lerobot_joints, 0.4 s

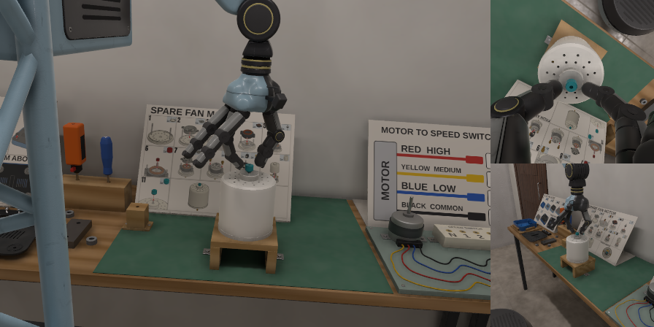R joints -17 68 -52 117 -96 -47 -32, 562 -232 1015, -1 0 -100, -53 85 0, 27, tips 0 -26 176, 30 125 157, 0 24 178, -30 125 157. Torso joints 798. Base. Camera -286 -278 1285, 95 6 -32, 9 -99 6
{"j1.pos": -17.4, "j2.pos": 67.8, "j3.pos": -52.0, "j4.pos": 117.4, "j5.pos": -96.2, "j6.pos": -47.2, "j7.pos": -31.8, "grip.pos": 17, "thumb_x.pos": 0.0, "thumb_y.pos": -26.2, "thumb_z.pos": 175.9, "index_x.pos": 30.3, "index_y.pos": 124.6, "index_z.pos": 156.9, "middle_x.pos": 0.0, "middle_y.pos": 23.7, "middle_z.pos": 177.7, "ring_x.pos": -30.3, "ring_y.pos": 125.0, "ring_z.pos": 156.5, "t1.pos": 797.6, "forward.pos": 0.0, "left.pos": 0.0, "turn_left.pos": 0.0}

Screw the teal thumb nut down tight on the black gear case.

{"j1.pos": -16.7, "j2.pos": 68.4, "j3.pos": -51.4, "j4.pos": 116.6, "j5.pos": -96.7, "j6.pos": -47.9, "j7.pos": -31.4, "grip.pos": 18, "thumb_x.pos": 0.0, "thumb_y.pos": -26.6, "thumb_z.pos": 176.1, "index_x.pos": 30.3, "index_y.pos": 124.9, "index_z.pos": 156.6, "middle_x.pos": 0.0, "middle_y.pos": 24.0, "middle_z.pos": 177.7, "ring_x.pos": -30.3, "ring_y.pos": 125.1, "ring_z.pos": 156.4, "t1.pos": 797.6, "forward.pos": 0.0, "left.pos": 0.0, "turn_left.pos": 0.0}
